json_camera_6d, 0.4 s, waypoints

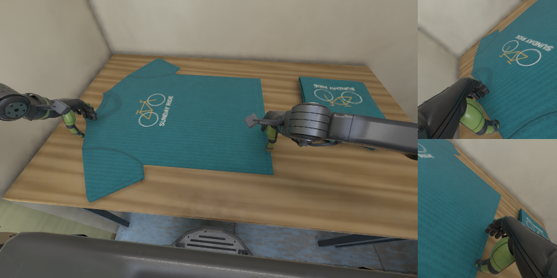R 185 -4 550, 0 58 81, 9 -81 58, 63, tips 14 8 124, 21 86 125, 4 86 125, -12 87 122, -28 89 109. L -417 -47 587, 0 59 81, -9 80 -59, 63, tips 15 -8 124, 21 -86 126, 4 -86 125, -12 -86 122, -28 -90 109. Base. Head 6 54. Camera 504, 0 -58 -81
{"right": {"position": [0.185, -0.004, 0.550], "rotation": [-0.996, -0.073, 0.052, 0.089, -0.811, 0.578], "gripper": 0.063, "thumb": [0.014, 0.008, 0.124], "index": [0.021, 0.086, 0.125], "middle": [0.004, 0.086, 0.125], "ring": [-0.012, 0.087, 0.122], "little": [-0.028, 0.089, 0.109]}, "left": {"position": [-0.417, -0.047, 0.587], "rotation": [0.996, 0.071, -0.056, -0.090, 0.804, -0.588], "gripper": 0.063, "thumb": [0.015, -0.008, 0.124], "index": [0.021, -0.086, 0.126], "middle": [0.004, -0.086, 0.125], "ring": [-0.012, -0.086, 0.122], "little": [-0.028, -0.090, 0.109]}, "base": [0.000, 0.000, 0.000], "head": [0.098, 0.950]}

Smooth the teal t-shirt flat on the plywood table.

{"right": {"position": [0.186, 0.016, 0.581], "rotation": [-0.996, -0.077, 0.047, 0.089, -0.811, 0.579], "gripper": 0.063, "thumb": [0.015, 0.008, 0.124], "index": [0.021, 0.086, 0.125], "middle": [0.004, 0.086, 0.125], "ring": [-0.012, 0.086, 0.122], "little": [-0.028, 0.090, 0.109]}, "left": {"position": [-0.416, -0.026, 0.618], "rotation": [0.996, 0.071, -0.055, -0.090, 0.804, -0.588], "gripper": 0.063, "thumb": [0.015, -0.008, 0.124], "index": [0.021, -0.086, 0.126], "middle": [0.004, -0.086, 0.125], "ring": [-0.012, -0.086, 0.122], "little": [-0.028, -0.090, 0.109]}, "base": [0.000, 0.000, 0.000], "head": [0.097, 0.950]}
